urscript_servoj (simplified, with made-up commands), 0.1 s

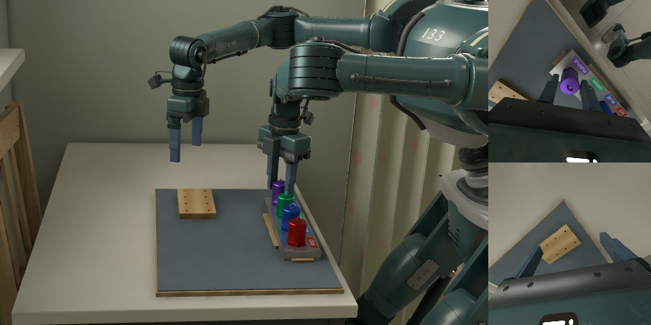R joints 85 36 -91 81 -93 86 -110, 538 -196 118, 0 0 -100, -43 -90 0, 110. L joints 92 -3 -109 94 -89 70 130, 346 -92 70, 0 0 -100, -55 83 0, 41. Torso joints 356. Base. Camera 625 1305 622, -13 -93 -33, -99 12 5
right: servoj([1.4872, 0.6219, -1.5825, 1.4056, -1.6273, 1.5033, -1.9143])
right: rq_move(0)
left: servoj([1.6141, -0.0607, -1.9061, 1.6374, -1.5498, 1.2299, 2.2709])
left: rq_move(161)
set_torso([0.356])
set_base([0.000, 0.000, 0.0000])

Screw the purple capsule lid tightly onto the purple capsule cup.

left: servoj([1.6137, -0.0607, -1.9057, 1.6376, -1.5509, 1.2300, 2.7501])
